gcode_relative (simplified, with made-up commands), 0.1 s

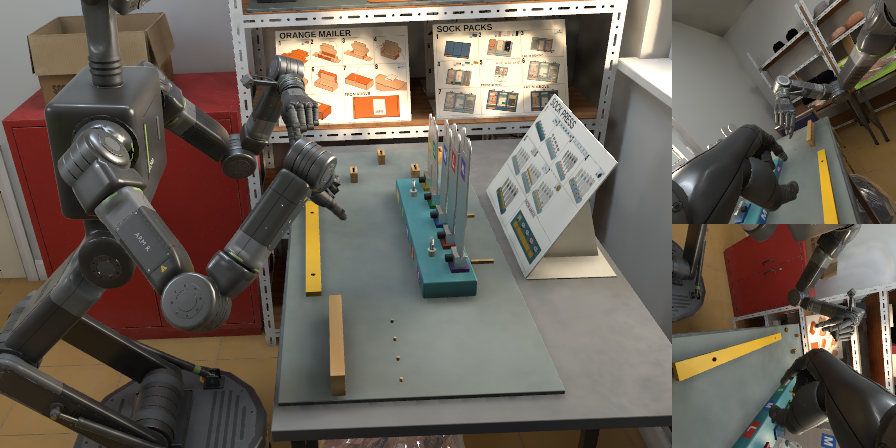R 469 -172 180, 51 27 -81, -45 89 1, 19, tips 15 23 125, 15 70 126, 6 44 74, -10 41 66, -21 39 59. L 394 72 228, 4 -51 -86, -22 83 -50, 18, tips 15 -23 124, 15 -70 125, 6 -43 74, -10 -40 66, -22 -39 60. Base. Camera 433 -1364 807, 3 87 -48, 100 -5 -4

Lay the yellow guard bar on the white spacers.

T1 G91 G1 X-1.2 Y0.8 Z0.6 A0.0 B0.0 C0.0 S18.6
T2 G91 G1 X-1.2 Y0.8 Z0.4
M100 (base) -13.8 4.7 -0.7
